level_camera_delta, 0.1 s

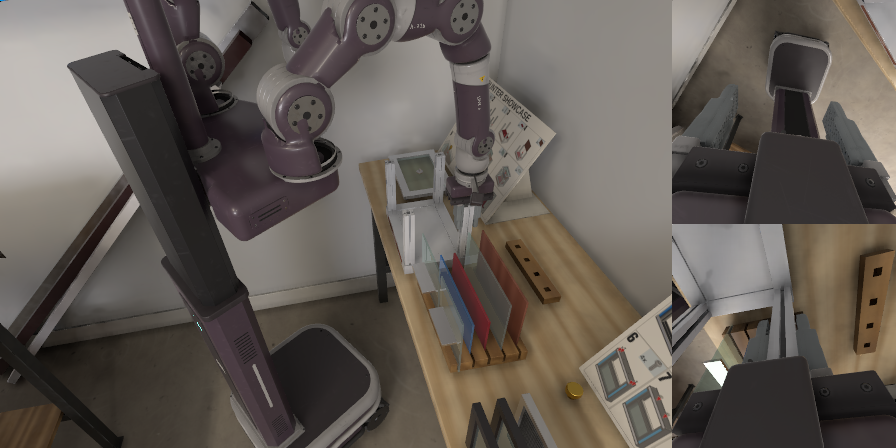R 237 674 779, 0 100 0, 100 0 9, 28. L -128 490 1028, 0 100 0, 64 0 -77, 94. Base. Camera 813, -7 64 77, 99 12 0

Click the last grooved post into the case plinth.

R500499500500500500516 L500500500 B500500500
